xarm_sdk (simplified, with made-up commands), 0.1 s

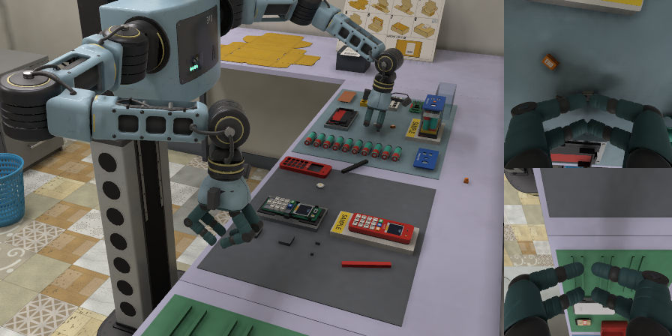R 372 -417 927, 0 -12 -99, 100 0 0, 7, tips 19 -12 110, 19 12 109, -19 12 109, -19 -12 109. L 464 446 804, -12 -1 -99, 10 -100 0, 2, tips 19 9 110, 19 -9 110, -19 -7 109, -19 6 109. Base. Camera 713 -1099 1492, -34 81 -48, 92 39 0
right.set_servo_cartesian([372.0, -417.4, 927.5, -179.7, 7.2, 90.1])
right.set_gripper_position(57)
right.move_thumb(18.6, -12.0, 109.5)
right.move_index(18.6, 11.7, 109.2)
right.move_middle(-18.6, 11.6, 108.6)
right.move_ring(-18.6, -12.1, 109.2)
left.set_servo_cartesian([464.1, 446.0, 804.5, 179.9, 6.9, 5.5])
left.set_gripper_position(18)
left.move_thumb(18.6, 9.1, 109.9)
left.move_index(18.6, -9.5, 109.8)
left.move_middle(-18.6, -7.4, 108.5)
left.move_ring(-18.6, 6.3, 108.6)
base.move(0.0, 0.0, 0.0)

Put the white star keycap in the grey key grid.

right.set_servo_cartesian([371.9, -417.3, 927.6, -179.8, 7.2, 90.1])
right.set_gripper_position(60)
right.move_thumb(18.6, -12.8, 109.3)
right.move_index(18.6, 11.8, 109.1)
right.move_middle(-18.6, 11.1, 108.4)
right.move_ring(-18.6, -11.6, 109.0)
left.set_servo_cartesian([464.3, 445.7, 826.8, 179.9, 6.9, 5.5])
left.set_gripper_position(0)
left.move_thumb(18.6, 6.3, 108.3)
left.move_index(18.6, -5.6, 108.0)
left.move_middle(-18.6, -6.8, 107.7)
left.move_ring(-18.6, 5.7, 108.4)
